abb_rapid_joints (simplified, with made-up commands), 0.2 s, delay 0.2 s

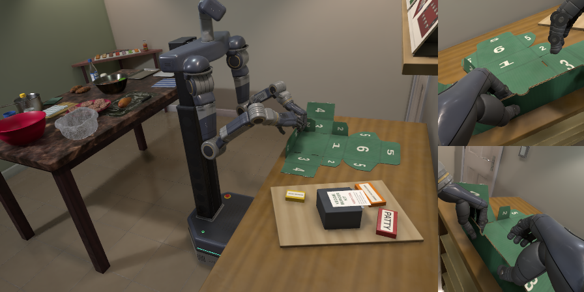R joints 35 17 -28 112 56 -86 -18, 449 -97 114, 5 47 -88, 78 53 33, 50, tips 15 14 124, 21 79 125, 4 79 125, -12 79 122, -27 81 109. L joints 3 8 -25 114 6 -74 28, 454 23 51, 8 -38 -92, -99 4 -10, 0, tips 16 -40 124, 22 -51 126, 4 -51 124, -13 -50 121, -28 -49 109. Torso joints 599. Base. Camera 780 -1333 752, -44 76 -48, 89 44 -11
T_ROB_R: MoveAbsJ [35.0,17.1,-27.6,112.2,55.9,-85.7,-18.3], v10, fine, tool0;
T_ROB_R: g_MoveTo 49.8;
T_ROB_R: Set_thumb [15.2,14.3,124.1];
T_ROB_R: Set_index [21.1,79.1,125.1];
T_ROB_R: Set_middle [3.7,79.0,125.4];
T_ROB_R: Set_ring [-12.2,79.5,121.8];
T_ROB_R: Set_little [-27.1,81.5,109.2];
T_ROB_L: MoveAbsJ [2.9,7.8,-24.5,114.5,6.2,-74.0,28.2], v10, fine, tool0;
T_ROB_L: g_MoveTo 0.0;
T_ROB_L: Set_thumb [16.5,-39.5,124.0];
T_ROB_L: Set_index [21.7,-50.8,125.8];
T_ROB_L: Set_middle [4.1,-50.7,123.7];
T_ROB_L: Set_ring [-12.7,-49.8,121.4];
T_ROB_L: Set_little [-27.6,-49.2,109.1];
Set_torso [599.2];
Set_base [0.0,0.0,0.0];

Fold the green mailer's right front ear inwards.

T_ROB_R: MoveAbsJ [42.8,17.0,-27.0,106.3,71.0,-89.5,-41.6], v200, fine, tool0;
T_ROB_R: g_MoveTo 49.9;
T_ROB_R: Set_thumb [15.0,14.6,124.0];
T_ROB_R: Set_index [21.0,79.3,125.0];
T_ROB_R: Set_middle [4.1,79.2,125.0];
T_ROB_R: Set_ring [-12.1,79.5,121.9];
T_ROB_R: Set_little [-27.2,81.8,109.2];
T_ROB_L: MoveAbsJ [2.8,7.2,-24.6,113.0,5.7,-73.2,28.5], v50, fine, tool0;
T_ROB_L: Set_thumb [21.4,-79.6,100.0];
T_ROB_L: Set_index [17.8,-24.4,112.0];
T_ROB_L: Set_middle [4.8,-41.8,118.5];
T_ROB_L: Set_ring [-11.7,-44.6,118.9];
T_ROB_L: Set_little [-27.2,-47.2,108.4];
